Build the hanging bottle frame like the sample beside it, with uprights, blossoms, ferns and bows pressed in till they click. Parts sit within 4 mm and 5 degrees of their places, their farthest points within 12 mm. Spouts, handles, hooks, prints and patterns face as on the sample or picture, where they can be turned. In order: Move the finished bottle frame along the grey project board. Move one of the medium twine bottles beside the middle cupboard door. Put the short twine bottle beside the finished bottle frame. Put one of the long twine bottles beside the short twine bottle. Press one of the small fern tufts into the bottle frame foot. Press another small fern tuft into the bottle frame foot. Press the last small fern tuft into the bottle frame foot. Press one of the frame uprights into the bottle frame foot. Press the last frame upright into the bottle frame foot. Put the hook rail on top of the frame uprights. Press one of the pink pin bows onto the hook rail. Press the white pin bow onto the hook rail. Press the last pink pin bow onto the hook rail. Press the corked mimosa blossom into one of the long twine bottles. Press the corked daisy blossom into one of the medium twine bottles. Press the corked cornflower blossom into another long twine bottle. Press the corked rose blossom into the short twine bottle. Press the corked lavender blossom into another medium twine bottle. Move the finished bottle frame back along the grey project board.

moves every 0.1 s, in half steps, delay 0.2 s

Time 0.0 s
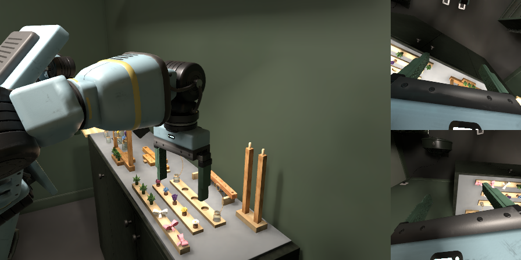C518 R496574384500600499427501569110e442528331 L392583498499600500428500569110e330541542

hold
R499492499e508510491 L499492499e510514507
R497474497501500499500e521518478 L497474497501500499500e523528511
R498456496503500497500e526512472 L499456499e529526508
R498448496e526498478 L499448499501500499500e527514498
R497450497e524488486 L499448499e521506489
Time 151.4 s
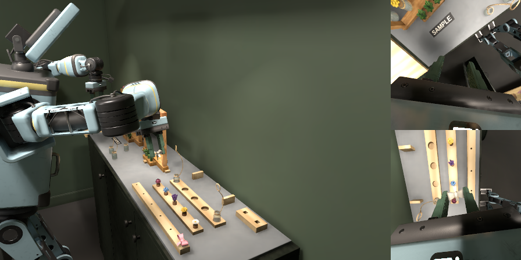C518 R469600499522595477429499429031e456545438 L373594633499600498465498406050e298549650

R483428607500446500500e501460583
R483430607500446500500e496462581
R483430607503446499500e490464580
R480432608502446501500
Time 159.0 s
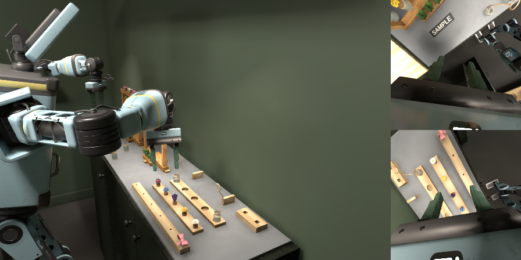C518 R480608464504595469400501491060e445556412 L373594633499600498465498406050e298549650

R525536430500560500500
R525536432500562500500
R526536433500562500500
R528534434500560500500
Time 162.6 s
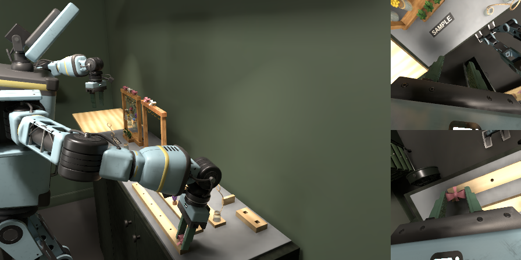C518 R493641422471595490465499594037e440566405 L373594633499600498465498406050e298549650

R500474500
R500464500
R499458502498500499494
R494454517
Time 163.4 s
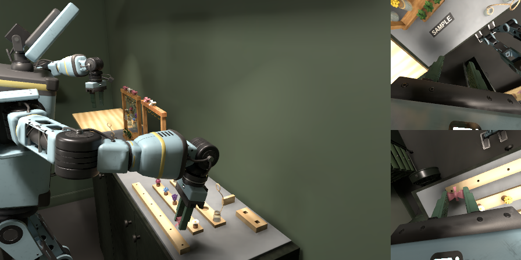C518 R490626430471595489465500594032e439562403 L373594633499600498465498407050e298549650

R461446608
R459450607
R460450609
R460448609e531474546
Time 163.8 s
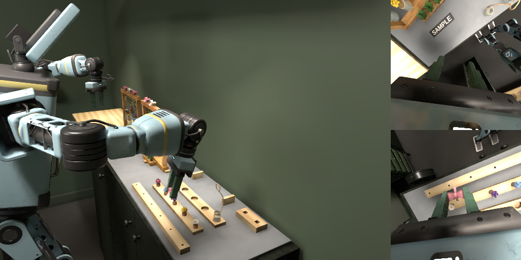C518 R482614454472595489465501594031e443560408 L373594633499600498465498406050e298549650

R460448609e531470551
R460448609502502501500e532472558
R458452609e533476565
R461446608502500501500e530472570
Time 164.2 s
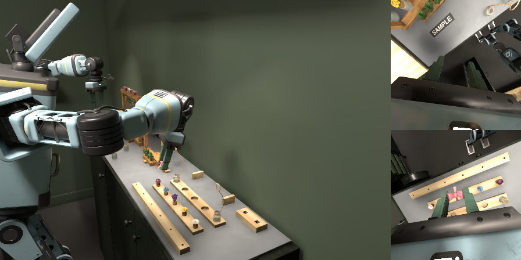C518 R473603478471595489465501594031e450554419 L373594633499600498465498406050e298549650

R459448607e528470579
R458448609502498501500e524468583
R461448608502494501500e519466589
R465452603502482501500e513464600
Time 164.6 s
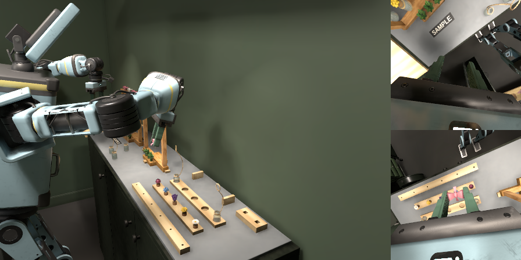C518 R464591501471595489465500594031e456547436 L373594633499600498465498406050e298549650

R471456595502466501500e503456602
R483470567500452500500e494452584
R495482542500444500500e485448562
R503490526500440500500e484456550
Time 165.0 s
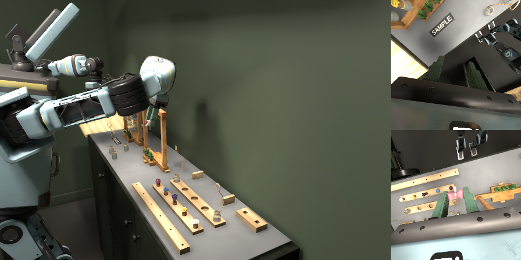C518 R459582521474595483444500583031e457538457 L373594633499600498465498406050e298549650

R506488521500440500500e482460545
R506492521500440500500e485472539
R506490525501440498500e482470536
R506492525500440500500e484476537
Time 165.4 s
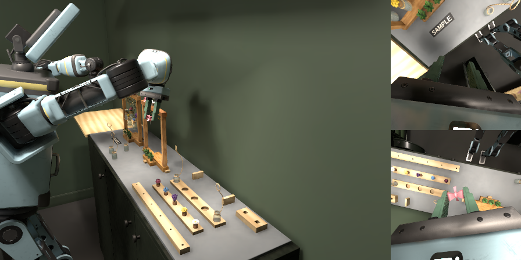C518 R460579526484595473413499550031e453529467 L373594633499600498465498406050e298549650

R506492525500440500500e481472533
R506490523500440500500e484478528
R506488525500440500500e489490522
R507488526500440500500e492496521
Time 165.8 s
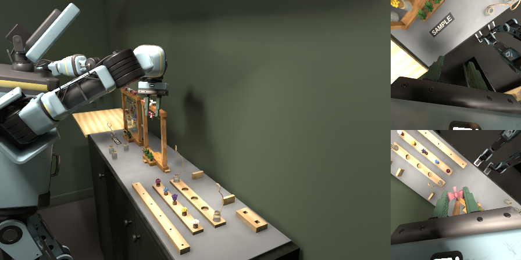C518 R461577532497595469400499506031e449524475 L373594633499600498465498406050e298549650

R506492528500440500500e494498517
R506492528501440498500
R506492528500440500500
R505490527500442500500
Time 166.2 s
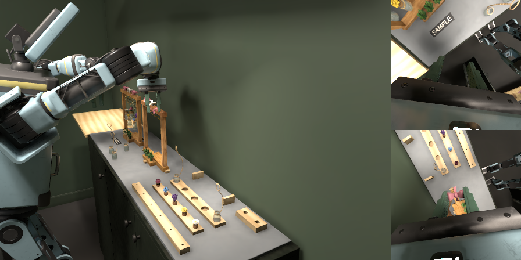C518 R463575538512595471408500461031e448523478 L373594633499600498465498406050e298549650

R504490529500442500500
R506490529500440500500e496494505
R506490529500440500500
R504490529500440500500
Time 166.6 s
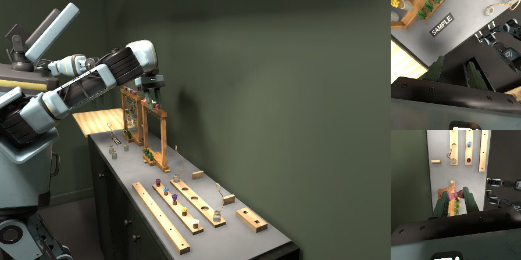C518 R464573544523595479434499425031e448523480 L373594633499600498465498406050e298549650

R504490529500440500500
R504490529500440500500
R503490530500440500500e502502496
R503490530500442500500e501500494
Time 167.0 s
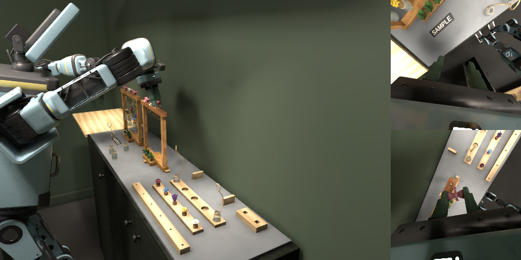C518 R465571551530595491474499403031e448524480 L373594633499600498465498406050e298549650

R501490530503442499500
R501492530502442501500
R501492530500444500500
R501496525500452500500
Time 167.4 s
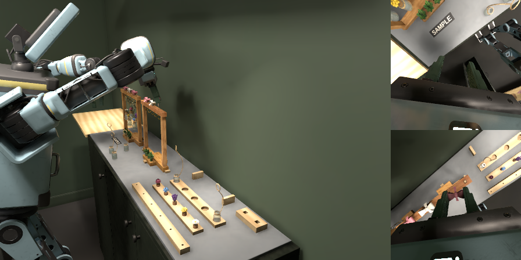C518 R465568557531595505519500402031e449526479 L373594633499600498465498406050e298549650

R499502520500462500500
R499516511500478500500
R498526504500490500500
R500518500
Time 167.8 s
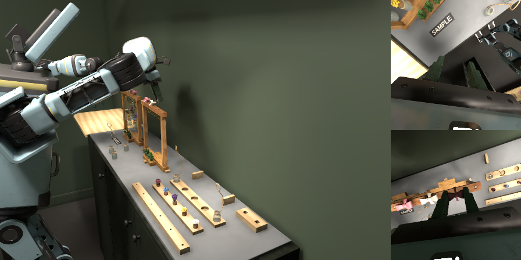C518 R465569561528595513545499411031e451529479 L373594633499600498465498406050e298549650

R501506498500500500504
R500500500500500500504
R500500500500500500504
R500500500500500500504
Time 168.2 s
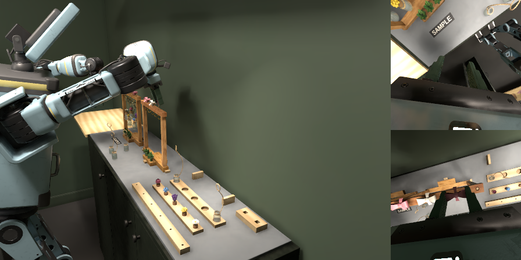C518 R465572561528595514547499412041e451530479 L373594633499600498465498406050e298549650

R500500500500500500504
R500500500500500500504
R500500500500502500504
R500500500500502500504
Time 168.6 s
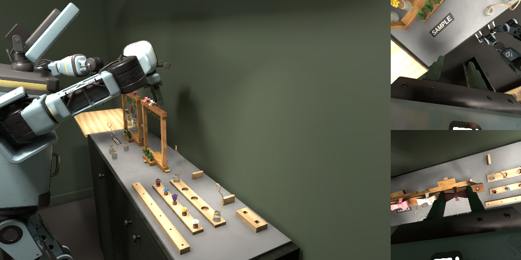C518 R465572561528595514547499412045e451530479 L373594633499600498465498406050e298549650

R500500500500500500500
R500500500500500500504
R499506497499500502500
R498510495501500503500
R497514496501500503500
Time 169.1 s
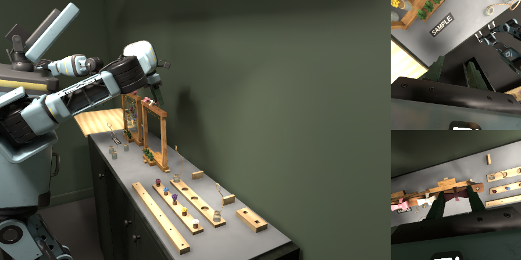C518 R465572561527595514546499411047e451530479 L373594633499600498465498406050e298549650

R498512499
R500508500
hold
hold
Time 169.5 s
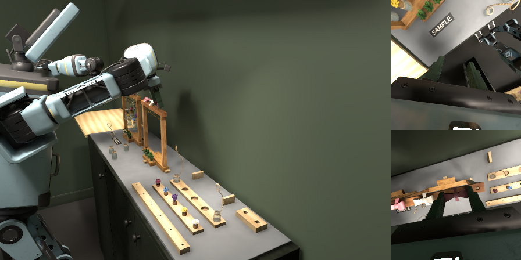C518 R465575561526595514546500411047e452531478 L373594633499600498465498406050e298549650

R500508500
R500516500
R500520500
R500516500
R500512500
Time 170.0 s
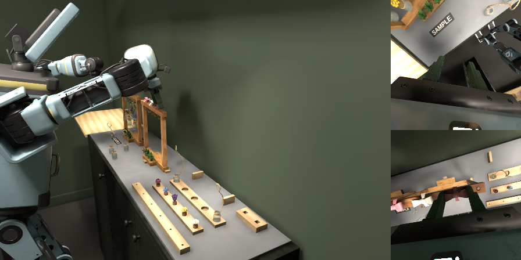C518 R465577561526596514546500411047e453533478 L373594633499600498465498406050e298549650

hold
hold
hold
R502506501
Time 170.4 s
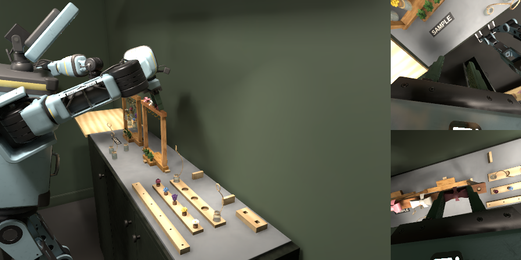C518 R465577561527595514546500411047e453533478 L373594633499600498465498406050e298549650

R502502501500500500510
R500500500
hold
hold
R500498500
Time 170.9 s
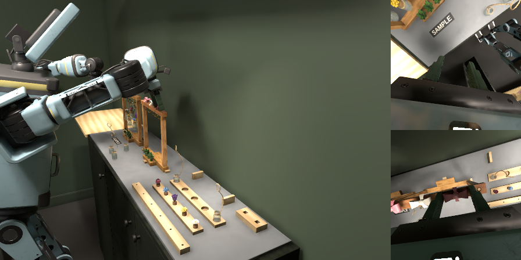C518 R465577561527595514546499411057e453533478 L373594633499600498465498406050e298549650

R498490499
R495482497
R491470496
R489462495
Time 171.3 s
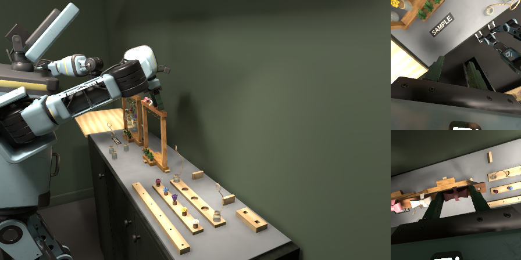C518 R465576561527595514546500411057e452532478 L373594633499600498465498406050e298549650

R489466495
R493476496
R498488499
hold
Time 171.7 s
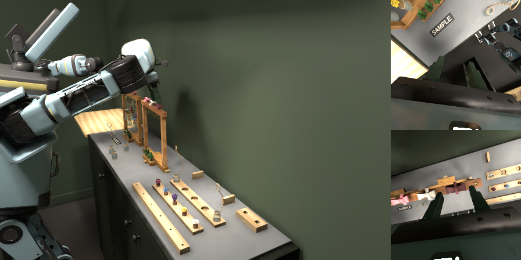C518 R462568560527595514546500411057e451529477 L373594633499600498465498406050e298549650

hold
hold
B495499500
B483498501
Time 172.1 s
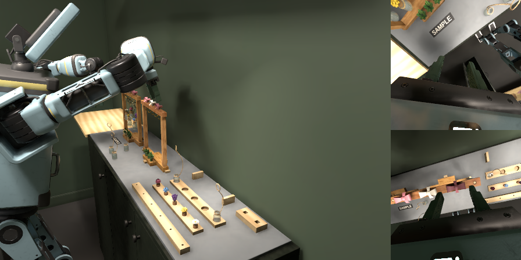C518 R462567560527595514546500411057e451529478 L373594633499600498465498406050e298549650

B469496502
B461494502
R488494492 B464494502
B476497501
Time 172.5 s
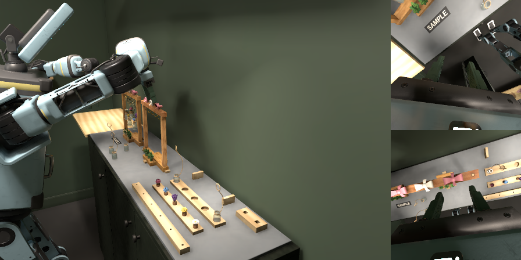C518 R453567553527595514547500412057e442529471 L364594626499600498465498406050e289549643

hold
hold
hold
hold
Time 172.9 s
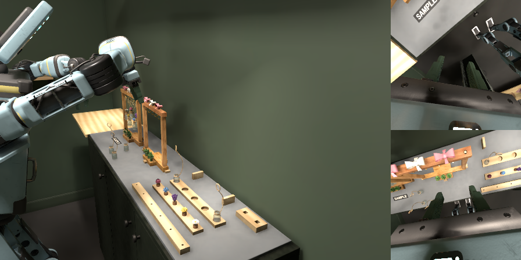C518 R448568550527595514547500412057e437529467 L358594622499600498465498406050e283549639

hold
hold
hold
hold
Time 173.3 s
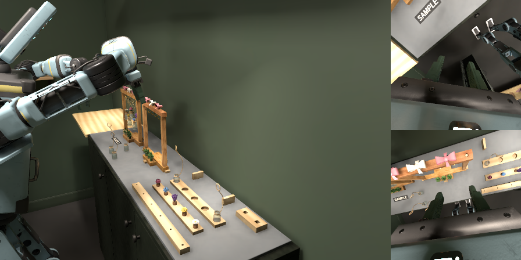C518 R448567549527595514547500412057e437528467 L358593622499600498465498406050e284549639

hold
hold
R504508488501500498481
R512520475503502495500
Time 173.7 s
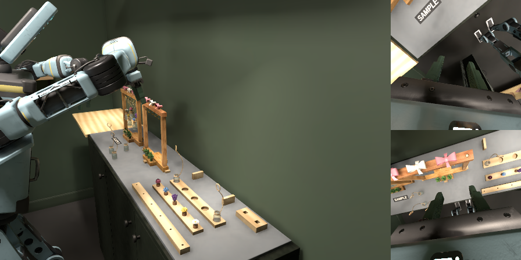C518 R448567550527595514547500412057e437529467 L358594622499600498465498406050e284549639

R522532455504504491500
R530542439505504489500
R536554424505504485500
R538562414506506483500e513530402
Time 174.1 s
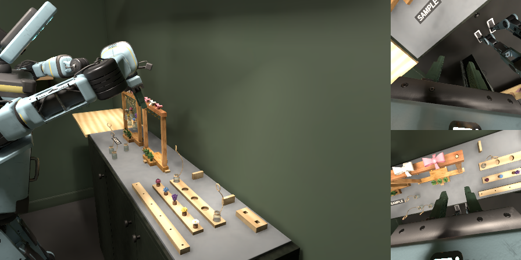C518 R452574541533593516545499411038e441532457 L359594623499600498465498406050e284549639

R541566409506506483500e506532398
R541564409506506483500
R541564409506506483500
R541566409507506481500
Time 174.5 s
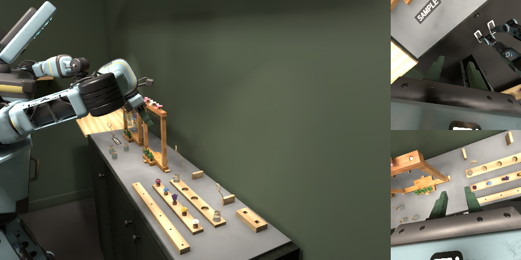C518 R460588521545587519541498409038e443540435 L359594622499600498465498406050e283549639

R541564409507506481500
R542564407506506483500
R542564407506506483500
R539564408507506481500
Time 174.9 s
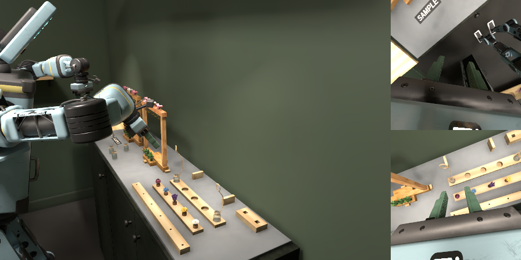C518 R469603501557579521537498407038e438552414 L359594622499600498465498406050e283549639

R539564408507506481500
R539564408506506483500
R540564406506506483500
R539564408507506481500
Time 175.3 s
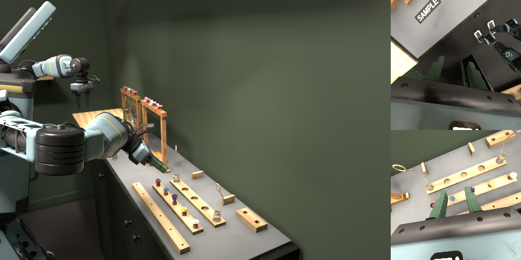C518 R477617481568570522532499405038e427562395 L358594622499600498465498406050e283549639

R534558419506504483500
R529548432506504487500
R522534451504502491500
R515522470503502495500
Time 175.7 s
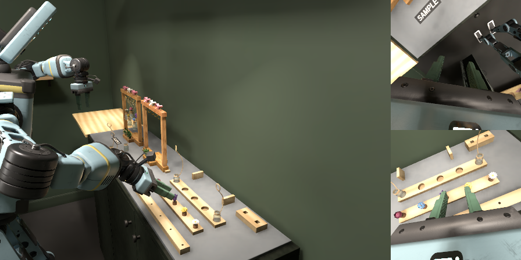C518 R484630463577560523529500404038e417567385 L358594622499600498465498406050e283549639

R508510484502502496500
hold
hold
hold
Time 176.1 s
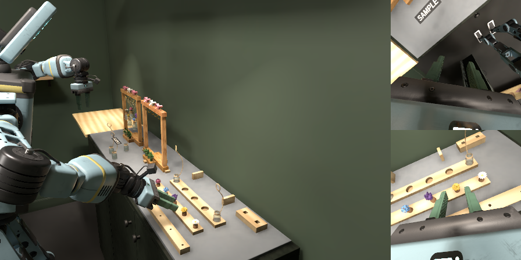C518 R486633458579557523528500404038e415567384 L358594622499600498465498406050e284549639

hold
hold
R501500503
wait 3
R510512503
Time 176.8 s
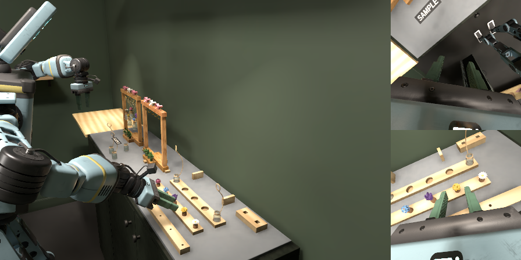C518 R487633459579557523528500404038e415567384 L359594623499600498465498406050e284549639

R523522507
R531528509e530500526
R533528510
R529522510
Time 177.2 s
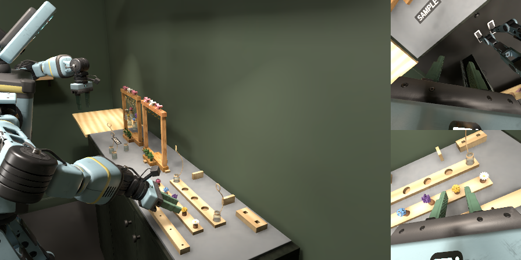C518 R491637460579557523528500404038e419568387 L359594622499600498465498406050e284549639

R522520509
R513510504
hold
hold
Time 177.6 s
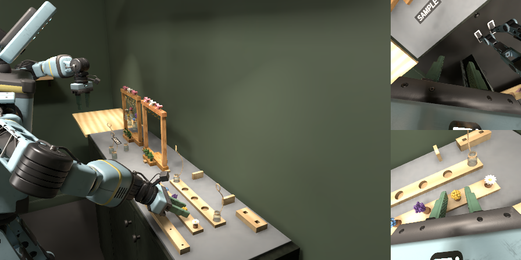C518 R496641461579557523528500404038e424568392 L359594623499600498465498406050e284549639

R500500500500500500462
hold
hold
hold
hold
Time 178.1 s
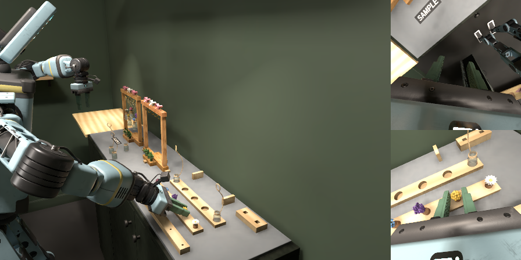C518 R496641461579557523528500404020e424568392 L359594622499600498465498406050e284549639

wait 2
R500490500
R500478500
R500470500
R500468500
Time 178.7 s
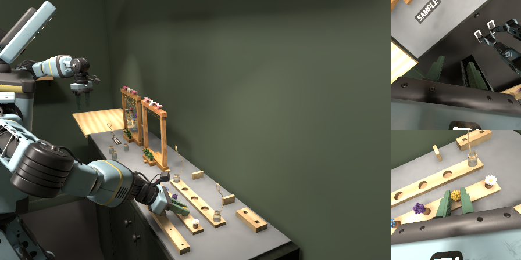C518 R496639461579557523528500404020e423568391 L359594622499600498465498406050e284549639

R504466513
R508470533
R513480563
R516490589
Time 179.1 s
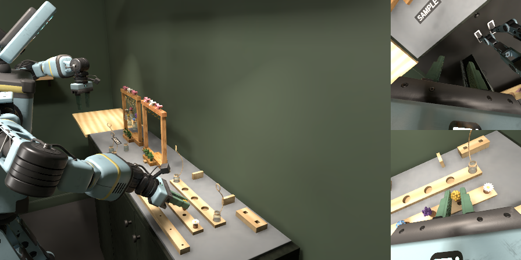C518 R497632463579557523528500404020e423566391 L358594622499600498465498406050e284549639

R500494603e561496580
R478492607
R454490600
R438490592
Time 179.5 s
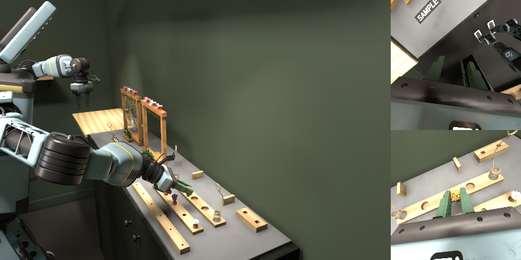C518 R498630482579557523528500404020e435566407 L359594623499600498465498406050e284549639

R431490589501500503500
R432490587e530500580
R439492577e526498578
R450494564
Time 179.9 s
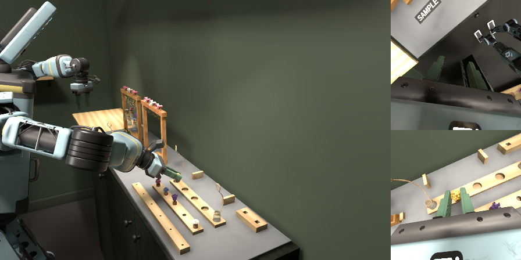C518 R485627503578558523528500404020e443567423 L358594622499600498465498406050e284549639

R462496544
R477496529
R488500514
hold
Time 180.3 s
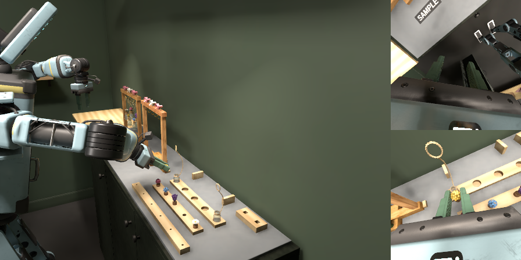C518 R475626515578558523528500404020e446567434 L359594623499600498465498406050e284549639

hold
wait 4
R501500498
hold
hold
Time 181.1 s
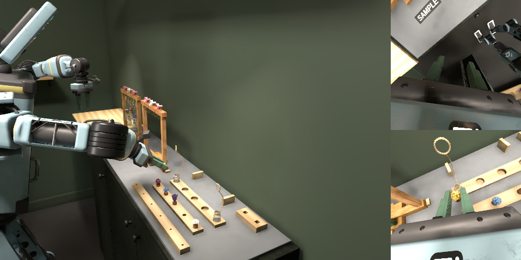C518 R475626516578558523528500404020e446567434 L359594622499600498465498406050e284549639

hold
R513502504500502500500
R527506509
R537510512501502498500
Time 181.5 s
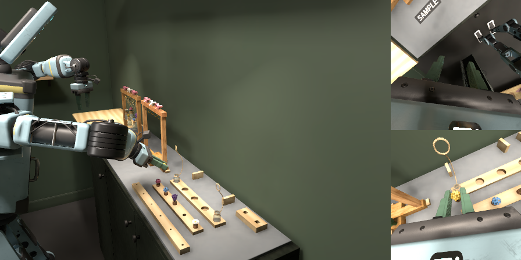C518 R476626516579558522527500404020e446567435 L358594622499600498465498406050e284549639

R541512512501504498500
R539512511
R530512511
R517512506
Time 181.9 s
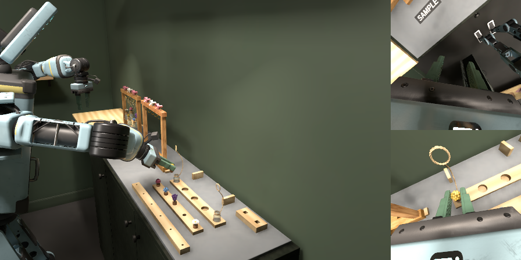C518 R484629519579557521525500403020e446569438 L359594622499600498465498406050e284549639

R506512501
R503512499500502500500
R500512500
R500508500
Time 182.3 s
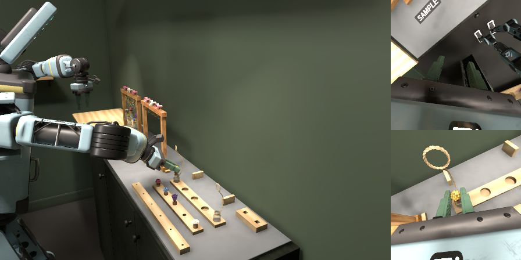C518 R487631519580557520525500403020e446570439 L359594622499600498465498406050e284549639

R500504500
hold
hold
R500504500
R500510500
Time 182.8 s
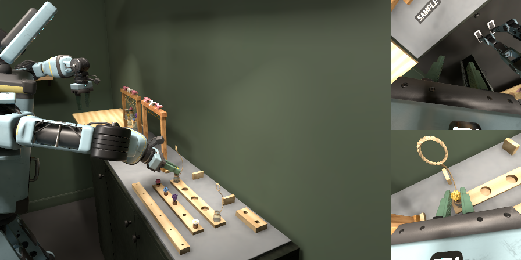C518 R487632520580557520525500403020e446571439 L359594622499600498465498406050e284549639

R500512500
R498516499
hold
hold
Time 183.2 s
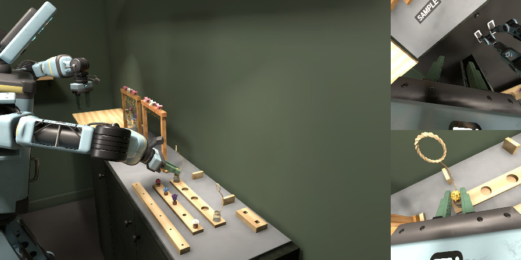C518 R487633520580556520525500403020e446572439 L358594622499600498465498406050e284549639

R500504500
R500492500
R500476500e501478494
R499460502
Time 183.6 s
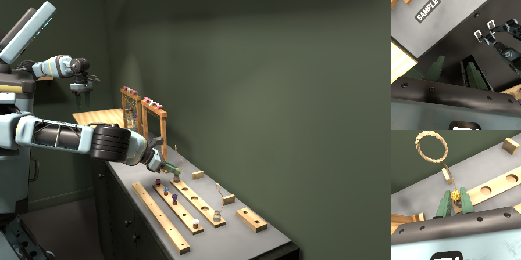C518 R487633520580557520525500403020e446571439 L358594623499600498465498406050e284549639

R484460514500498500500
R464468531500494500500
R438474556500490500500
R418480575500488500500
